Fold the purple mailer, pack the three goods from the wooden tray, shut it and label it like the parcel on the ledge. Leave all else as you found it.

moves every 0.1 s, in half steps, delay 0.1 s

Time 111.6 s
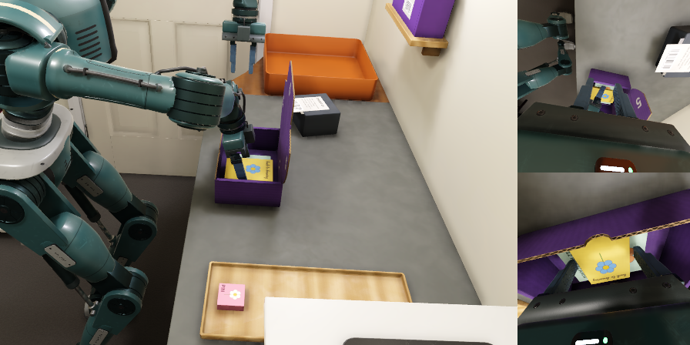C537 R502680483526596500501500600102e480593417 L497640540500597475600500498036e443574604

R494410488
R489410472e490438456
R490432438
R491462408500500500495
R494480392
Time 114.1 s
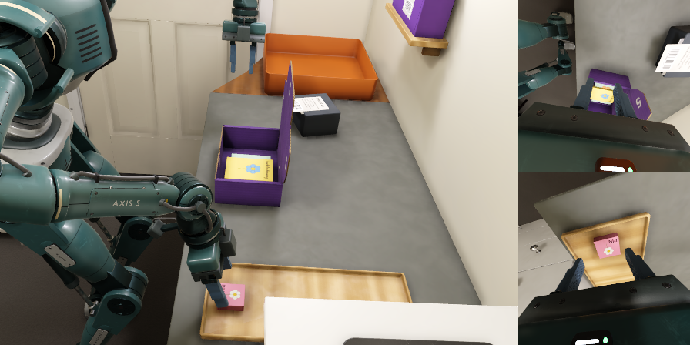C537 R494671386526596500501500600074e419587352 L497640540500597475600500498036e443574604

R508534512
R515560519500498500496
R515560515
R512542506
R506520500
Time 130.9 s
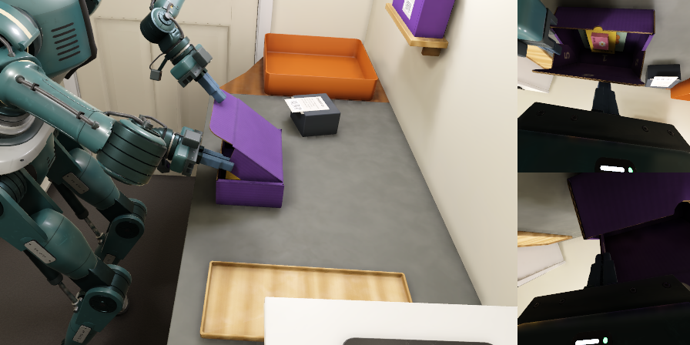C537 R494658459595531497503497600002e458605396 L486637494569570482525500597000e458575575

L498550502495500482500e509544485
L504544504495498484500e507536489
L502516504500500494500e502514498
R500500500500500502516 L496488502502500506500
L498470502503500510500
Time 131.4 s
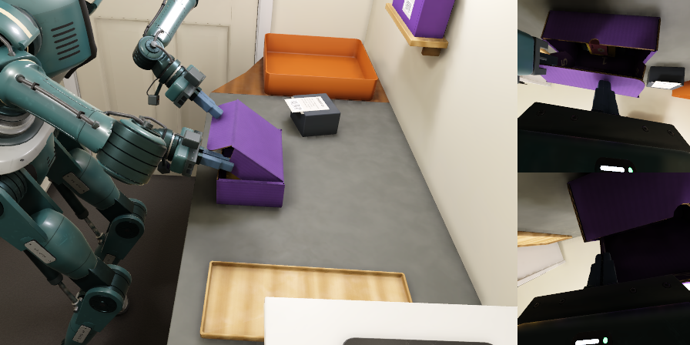C537 R494658459595530497503498600002e458605396 L485646494578559480525500597000e461584572

R496502500 L500468502503500510500
R480502497e489522489 L502476502
R463504490e478536477
R460498471e465532456
R469488454e453516435
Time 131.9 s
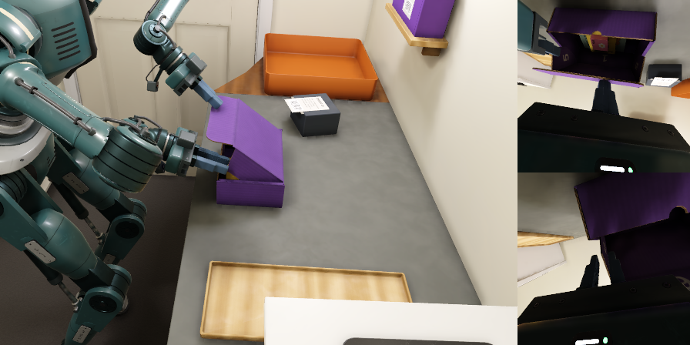C537 R490658458595531497503498600018e455609394 L485640494574564481525500597000e459579574

R494480444501494508500e444482418
R524472446501488518500e444444414
R545468457504484526500e446422421
R556466468504482530540e452418439
R560464474504482530540e459424457
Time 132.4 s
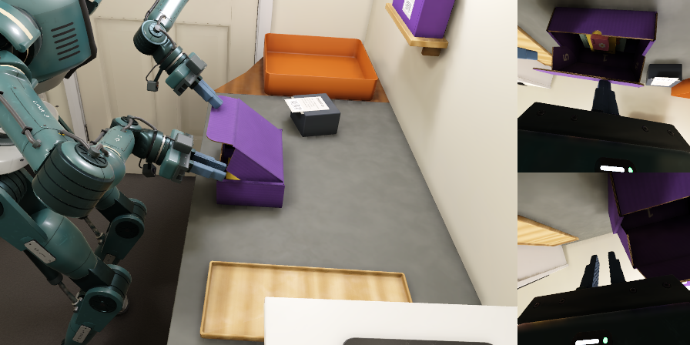C537 R491652445590542505497496600018e442601373 L485640494574564481525500597000e459579574

R561466478506482530540e468432470
R565472488506480532540
R570480499506480532540
R569492513506480530540
R566504524506480530540
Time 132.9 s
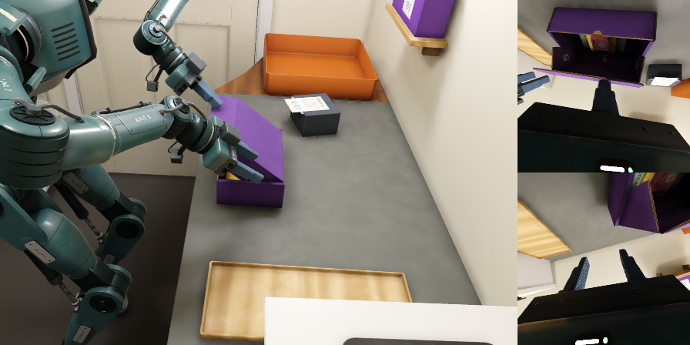C537 R509645440572566521482489598060e436583367 L485640494574564481525500597000e459579574

R564510532506482530537
R559512540504482530500e558482560
R542514553504482530500e554506558
R524516564506480532500
R509516570506480530500
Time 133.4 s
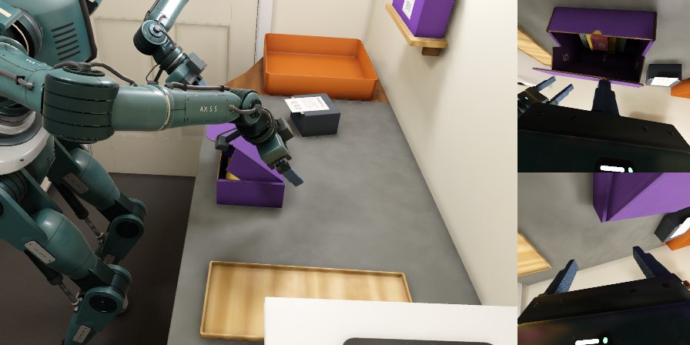C537 R525647450546581535470477592105e450576381 L485640494574564481525500597000e459579574

R499516572506480530500
R493518571506480530500
R493518571506480530500
R495516573506480530500
R495516573506482528500e530528588
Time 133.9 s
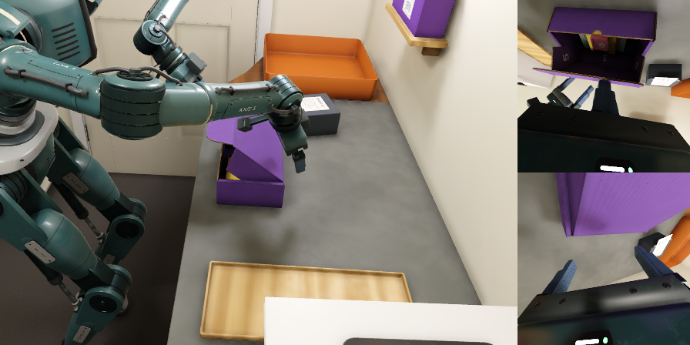C537 R526651469514588546461462584106e461586398 L485640494574564481525500597000e459579574

R493516573503490518500 Le500496500
R495514571500496506500 L498498500
R495514571 L488484501500500496500
R497518566 L478472502497500492500
R497532540500502500500 L468484504497500492500
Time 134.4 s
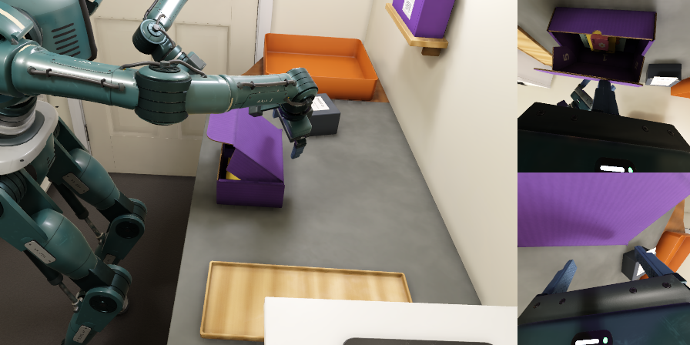C537 R524655489497587549460454579106e467591418 L484639495575563481525500597000e459578574

R493544515 L466504508498500494500e504504494
R482542501 L478508505e501506492
R474532500
R480522499 L500502500
L500500500
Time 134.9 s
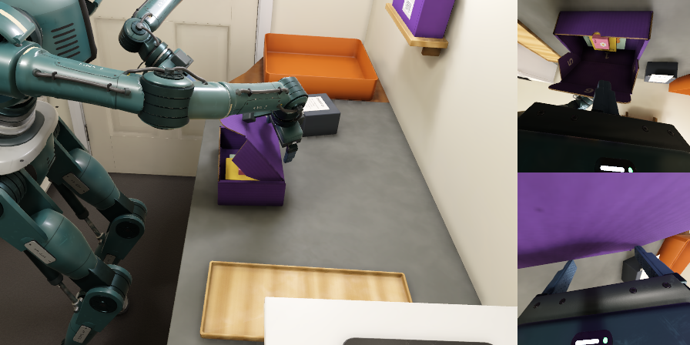C537 R520664495497587549461454580106e467596421 L478638496578560479525500597000e460579573

hold
hold
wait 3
R500498498
hold
hold
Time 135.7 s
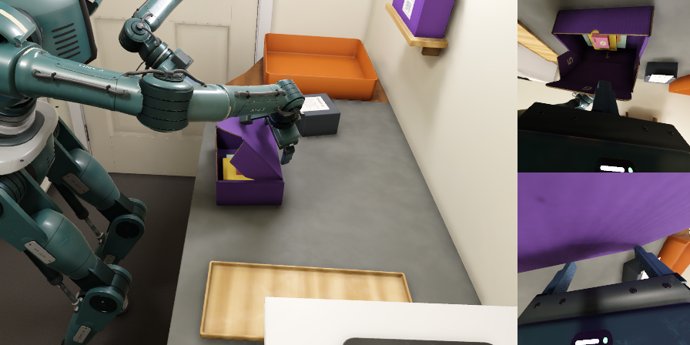C537 R519665495497587549460454579106e467596420 L478638496578560479525500597000e460579573

hold
L492490497503494508500
L487478491505490518500
L509466481505488522500
L535462480504486522500
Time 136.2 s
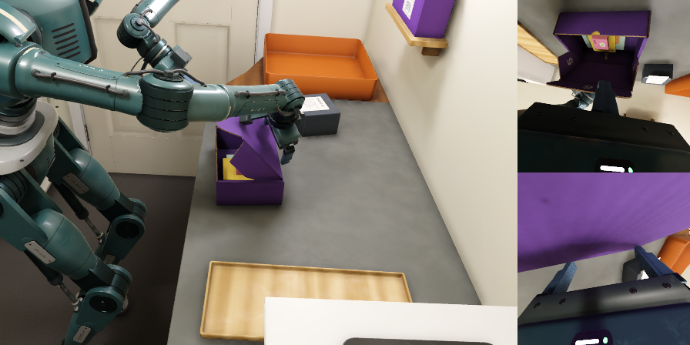C537 R520665495497587549460454579106e467596420 L476635495574565483522500598000e460576571

L537482485503492516500
L524510492500498504500
R498500500500498500500 L504530498499500488500e509516485
R496500500500496500500 L486542499496500476500e514526475
R492502501500494500500 L482554499496500470500
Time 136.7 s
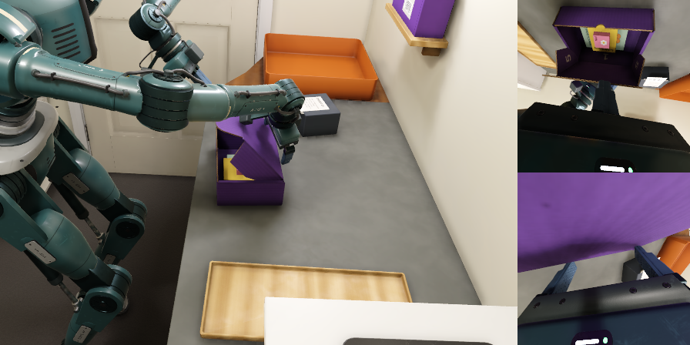C537 R520664495497587549460454579106e467596420 L483633492570570489515500599000e461575568

R492504503500494500500 L486560501496498466500
R490504501500494500500 L494562500494498464500
R490502501500494500500 L500562502494500466500e507564455
R488502501500492500500 L504558502496500470500
R486502503500492502500 L506554500496500474500
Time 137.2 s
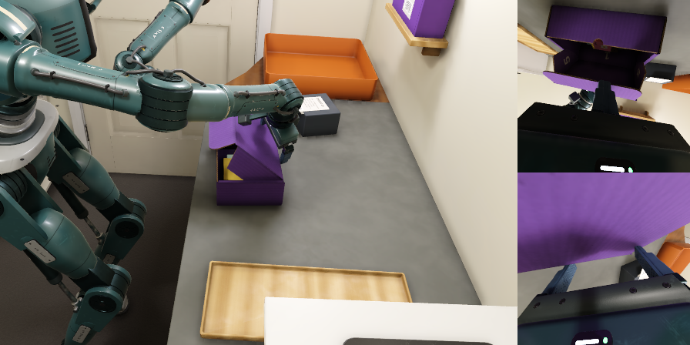C537 R518665495495587549455454577106e467596419 L479649491588545486515500599000e465590557

R488502503 L510546499e493554490
R490502503500498502500 L514536501500500496500e491544517
L520528503e490536525
L524524502e488532527
L526522502e488528529
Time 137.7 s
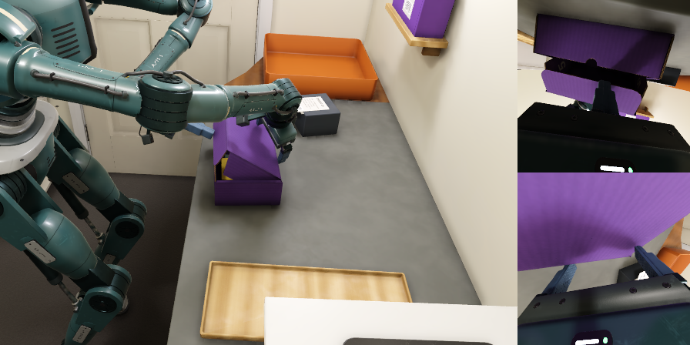C537 R516665495493587549452454575106e467596419 L481660491593534486515500599000e463603556

L524522502e488528525
L516516501e491520517
L508506501e496506506
hold
hold
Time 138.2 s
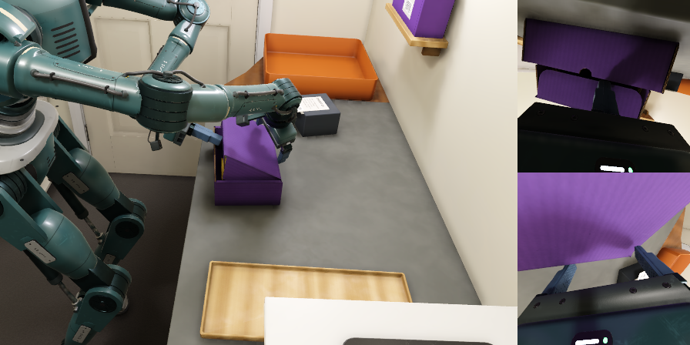C537 R516665495493587549452455575106e467596419 L486664492593534485516500599000e461609561

R496508502
R496518502
R496528502
R496534500
R496536500
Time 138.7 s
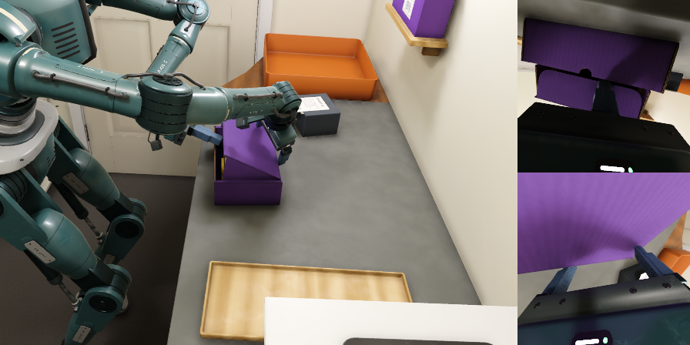C537 R516667495493587549451455575106e467598419 L486664492593534485516500599000e461609561

R496544498e501516514
R496544498
R496540498 L506496500
hold
hold
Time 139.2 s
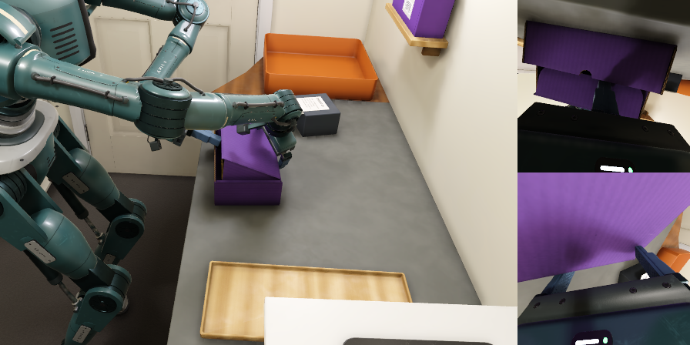C537 R516669495492585553452450572108e466600420 L485665492593535485516500599000e461609561

R494538504484502495500 L504496500
R495542508479502493500 L502496500
R495544510478502494500 L500494498
R494544506478502494500 L500492498e496508504
R494544504
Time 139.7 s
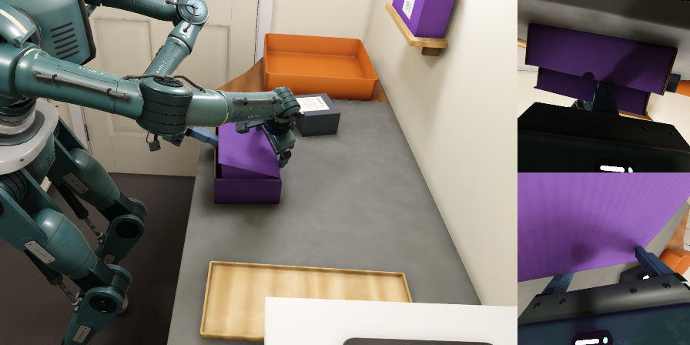C537 R516670496494587549452455575107e467599422 L485665492593535486515500599000e460610561

R494544504484502495500 L506494498498500498500
hold
hold
hold
hold
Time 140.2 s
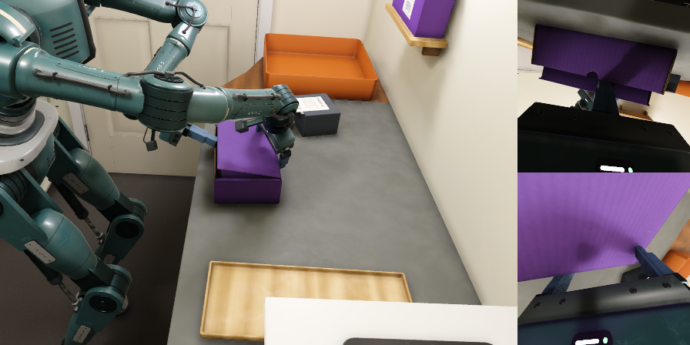C537 R516671496495589546451458576107e467598423 L483665491592535485516500599000e460612561

hold
L514496501
hold
hold
R506498504498502502500 L491490513510500497500e497504508
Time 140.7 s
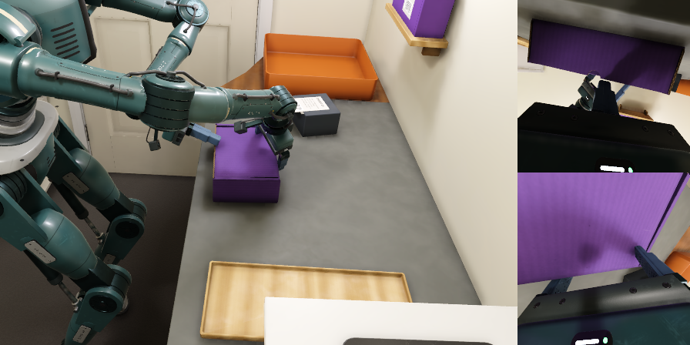C537 R516673497496590544451459577106e467599424 L485664492593534486515500599000e460611562

R519462509506502506500 L474476530524502494500e490510523
R523432510510504503500 L467472546532504494500e483514539
R512428505506502502460 L474476558536502494500e477514552
R502440498500496498460 L487486567536502494500e472510558
R500444494495490492460 L493492571536502494536e470506560
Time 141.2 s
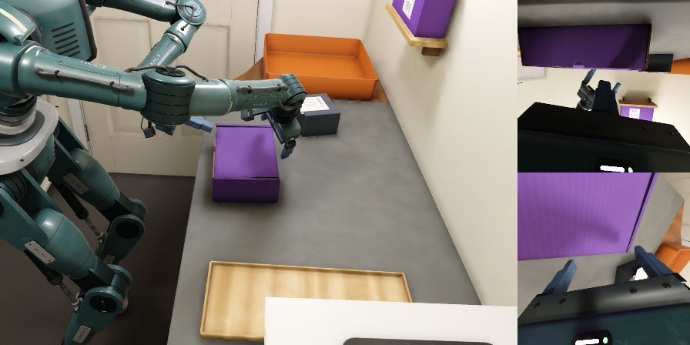C537 R519662498493587549454453575103e467595424 L479659501594533491516478596000e457613570

R497454478493482488460 L495496571536502494500e464508563
R493466462491474485460 L495494569536502494500e462504563
R493482450491470483460 L499494570536500496500e458502563
R492494448491470483460 L501498570536500498500e452502561
R492500444489470485460 L507498568536500498500e450498560
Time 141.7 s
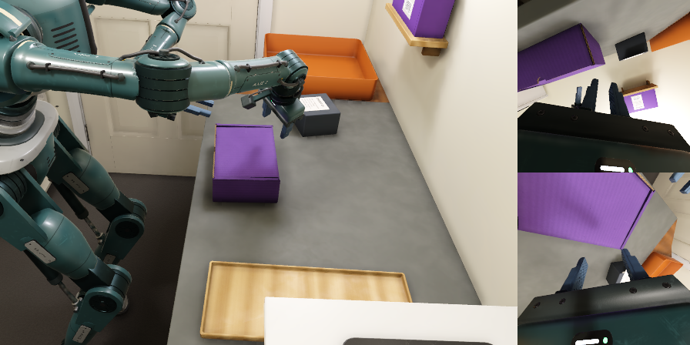C537 R517651491495590543435464567058e467586417 L478657520596529500516447583025e447614587

R492502444489468485460 L515500567536500498500e450494556
R492506444489468485500 L530502560536500498500e457492545
R492506444489468487500 L544506551536500498500e476486530
R490504445489468487500 L555508540536500500500e501480508
R490504443489466487500 L562512528536498500500
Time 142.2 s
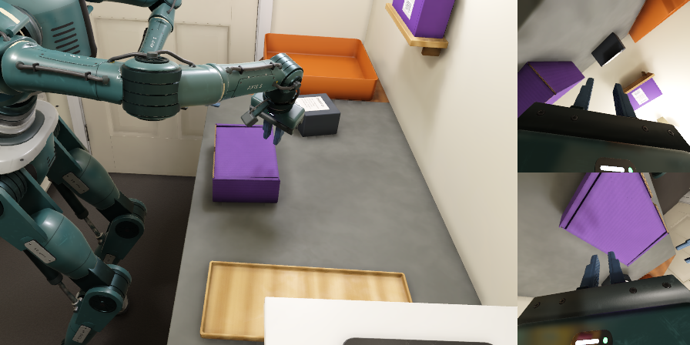C537 R515651476496595532414481547013e465583407 L484657537596525509515421560036e436612600

R492504444489466489500 L565512516536498500500
R492504444489468491500 L567512509536498502500
R492504444487468491500 L569512507536498504500e536488469
R492504444487466489500 L569514507534498504500
R490504445489466491500 L569514507534498504500
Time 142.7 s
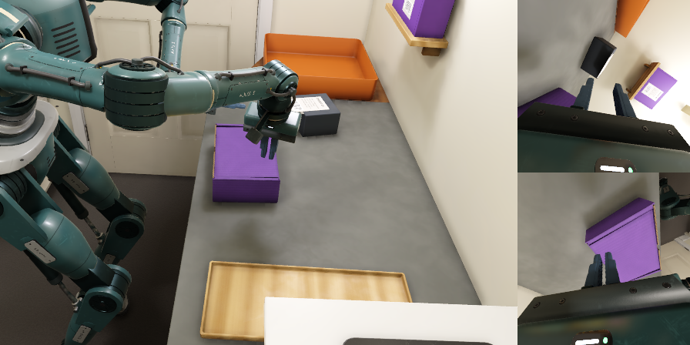C537 R513652460498598522402494519007e461582398 L502661542596520519514405529036e442609595

R490504445489466493500e484492471 L567514507534498506500
R495502458492476495500e489490481 L567512505526498504500
R499500482496490496500 L567514507
R500500498498498500500 L549510507502500500500
L520506503
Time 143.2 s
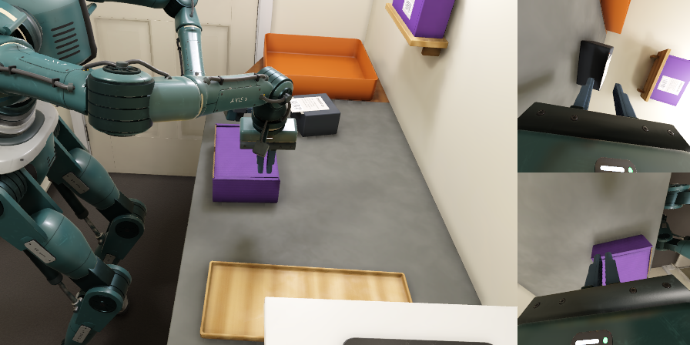C537 R511653449500599514400500495007e458580391 L521664544595517525517401505036e450609587

hold
R498500500
hold
L500500500500500500490
L518502505
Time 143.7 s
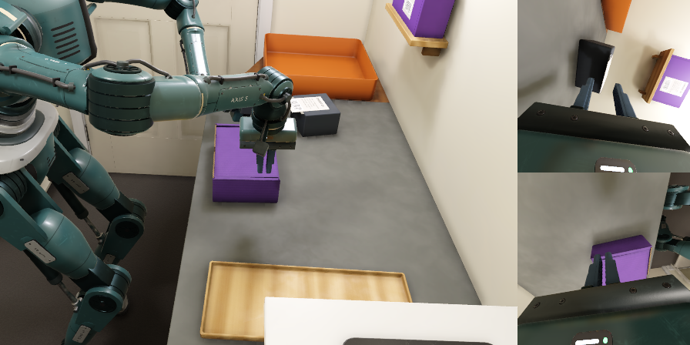C537 R511653449499599514400500495007e458580392 L524665544595517525517401505036e450609586

L547504513500500500487e511494487
L555504514
L543502511
L522500506
L508500503
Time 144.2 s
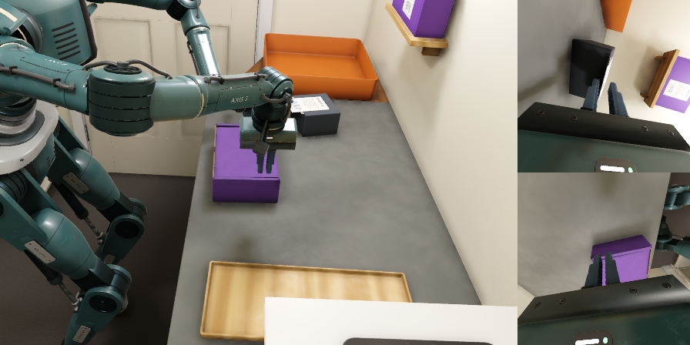C537 R511653449499599514400500495007e458580392 L534666547595517525517401505018e452608583

hold
L500500500500500500482
hold
hold
hold
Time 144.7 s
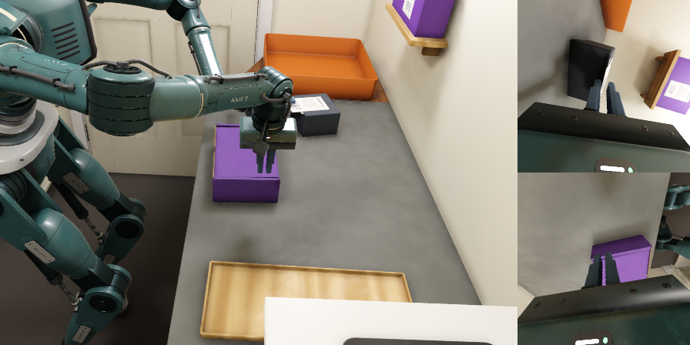C537 R511653449499599514400500495007e458580392 L535666547595517525517402505007e452608583

hold
hold
hold
hold
L514492503
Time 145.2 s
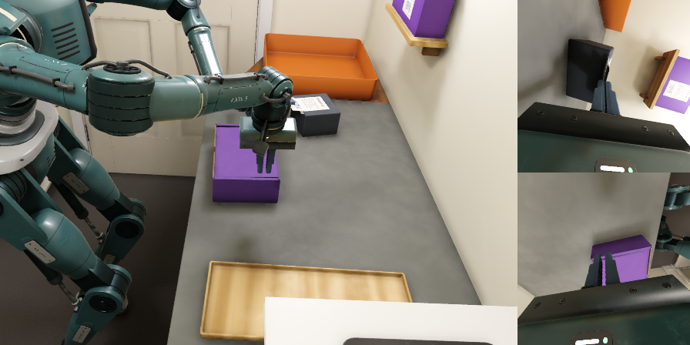C537 R511653449499599514400500495007e458580392 L535665547595517525516401504000e452608583

L524478506
L522462506
L498462500
L479450493e495468520
L469448486e495464520
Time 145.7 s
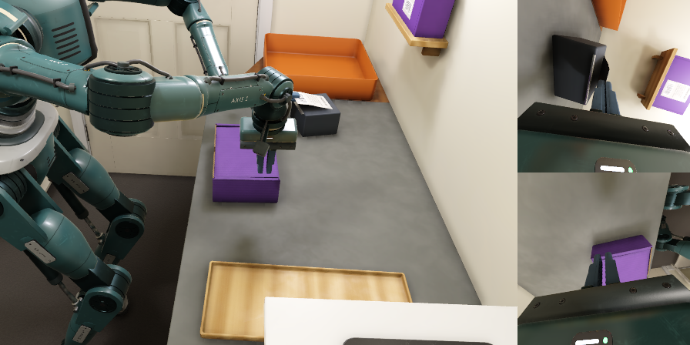C537 R511653449499599514400500495007e458580392 L538659548595517525517401505000e452605585

L467456456500504502500
L461466430500506502500
L435478430500508500500
L408492450500508500500e498506500
L397500461500508502500e496508502
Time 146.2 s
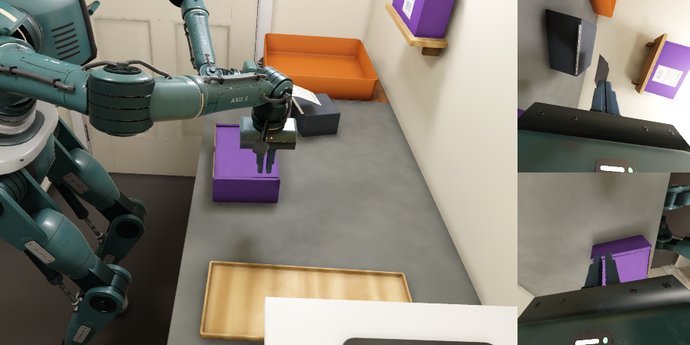C537 R511653449499599514400500495007e458580392 L526648535596518521518402504000e452600586

L397502459500508502500e500514494
L406506446500506500500e510524475
L419508429500506500500e521534450
L442512410500508502500e527540430
L463512398500508502500e528540414
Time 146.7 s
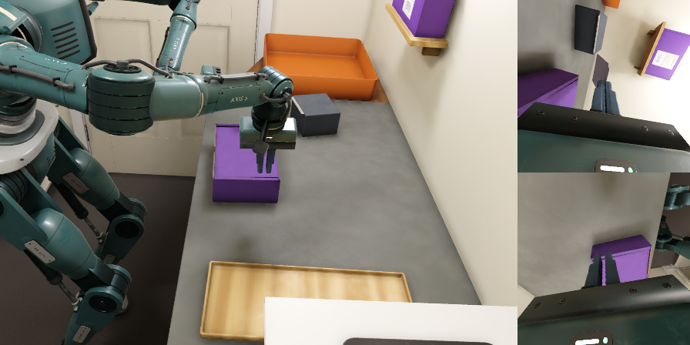C537 R511653449499599514400500495007e458580392 L500648521597520514519402503000e454605581

L479514391500508500500e526536406
L486514389500508500500e518532405
L490514388500508502500e511528403
L491514396500508502500
L494508436
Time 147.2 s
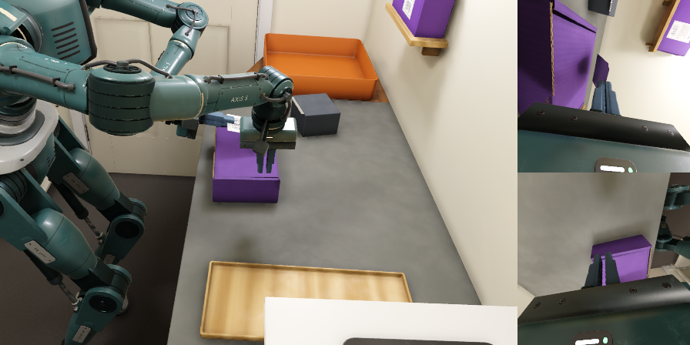C537 R511653449499599514400500495007e458580392 L493652492598520507520402502000e460614556

L496502478
hold
hold
R499502540 L498526502
R495504580 L494548502
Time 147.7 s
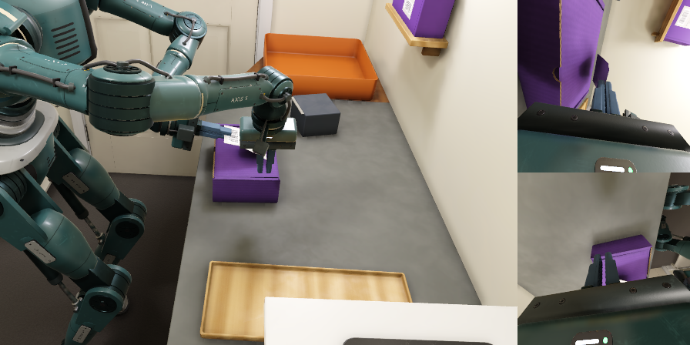C537 R511653449499599514400500495007e458580392 L492653484598521505521402501000e460617549

R493506599e531498566 L492550503
R492506595e527498566 L494536500
R492508595e523502569 L496520500
R494516591 L498508500
R495540567
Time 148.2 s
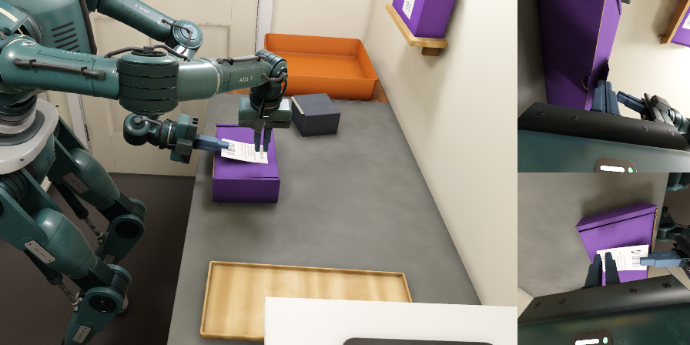C537 R509654473499599514400500495007e465581408 L491663484598521505521402501000e457622548

R497564538
R499560516
R500540504
R502518500
R500508498
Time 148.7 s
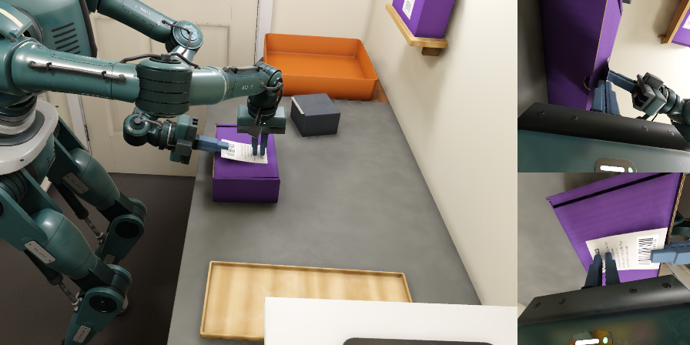C537 R509667483499599513400500495007e467589418 L491663484598521505521402501000e457622548

hold
R500506498
L500500500500500500510
L500496500
L498494500
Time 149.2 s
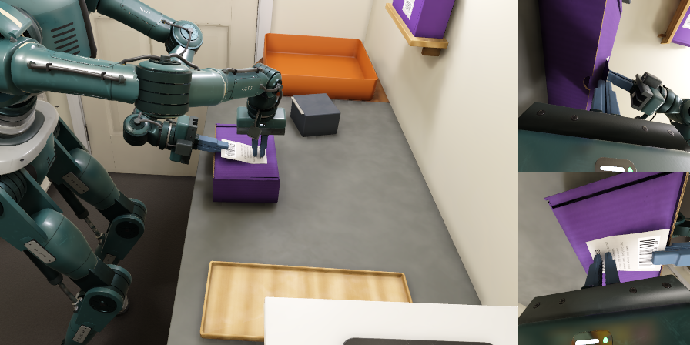C537 R509667483500599514400501495007e467589418 L491663484598521505521402501004e457622548

L492494501
R498502498500500502521 L480494499
R494484498e500484494 L458492499
R484466499e497470486 L444488502500500502540e498506496
R452464497e494466468 L456484533500500506500e481526543
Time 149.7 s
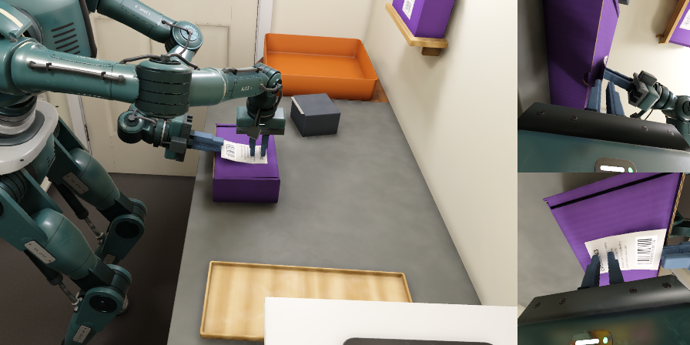C537 R508666483499599514400500495020e467588417 L486661484598521505521402501010e457623547

R426480497e491472461 L479484570499500510500e469532596
R442506498e494490472 L492484589499498512500e462524617
R470528498e497510488 L494482589499500512500
R490536499e500514500 L492482589499500512500
R498532500 L492482589499500514500
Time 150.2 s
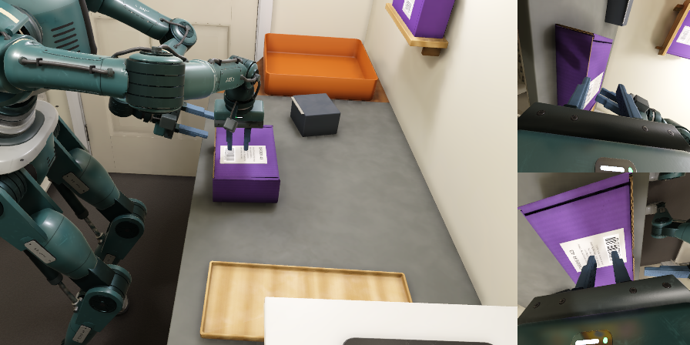C537 R495664482499599514400500495028e466583411 L479657501595530505530405502050e450627569

R500518500 L492484589499500514500
L494484581501500512500
L497492548
L499498516500498502500
hold
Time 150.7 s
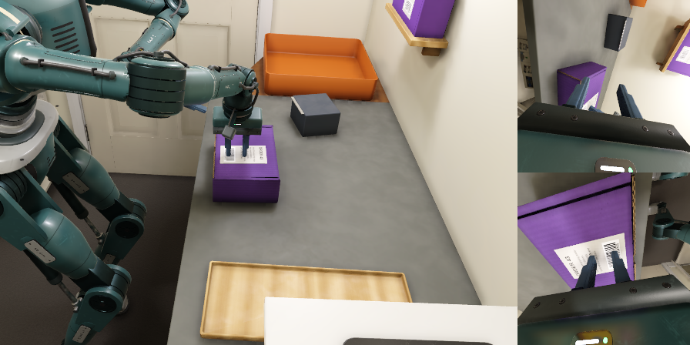C537 R495667482500599514400500495028e466585411 L477653522591541504540409502050e442616592

hold
R498464498500500500532 L502500500
R498422494
R500410470
R498430440e476460442
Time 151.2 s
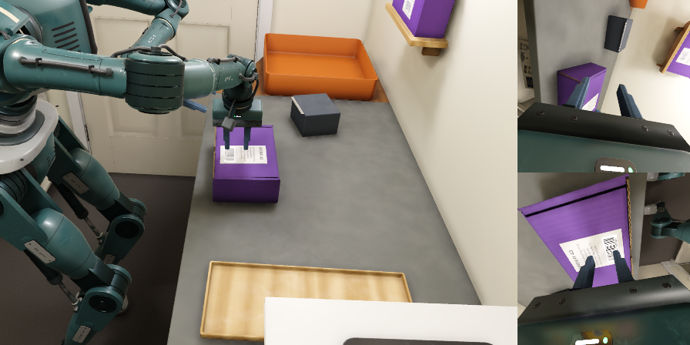C537 R495659482500599514400501495038e465581409 L477653522591541505541409502050e442617592

R498456416e469472430
R497476404e463486422
R497484398e456496419
R497488404e457496431
R498494440
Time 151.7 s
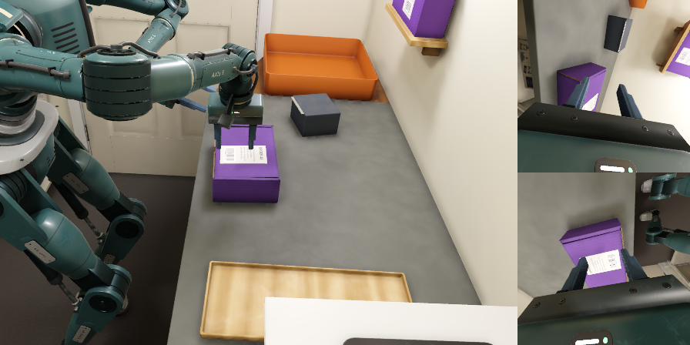C537 R494647460500599514400500495060e456575390 L477653522591541505541409502050e442617592

R499498480
R500500500
hold
hold
hold
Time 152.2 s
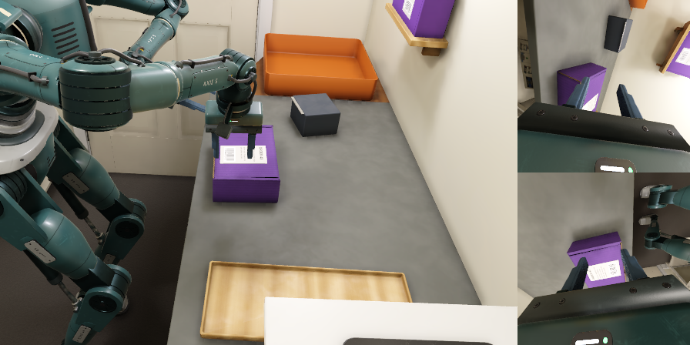C537 R494646452499599514400500495060e452574384 L477653522591541505541409502050e442617592

hold
hold
hold
hold
hold
